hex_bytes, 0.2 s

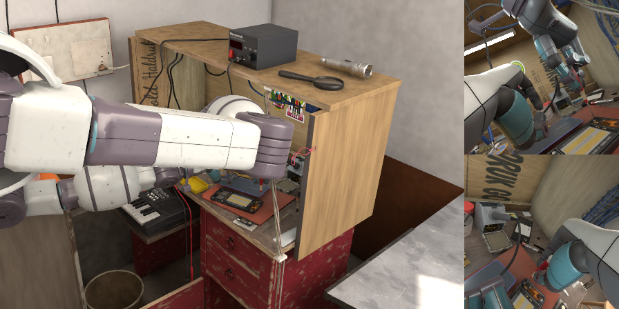R 109 733 1213, 8 100 2, 98 -8 -20, 0, tips 21 44 153, 25 70 155, 9 56 79. L 43 761 1287, 71 65 27, -54 75 -39, 0, tips 24 -45 133, 27 -72 135, 9 -54 93. Base. Camera 1592, 1 47 88, 100 -3 0

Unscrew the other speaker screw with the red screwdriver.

8017FC81F800800800FFF800800800800800800800800800800800800800800800FFF800800800800800800800800800800800800
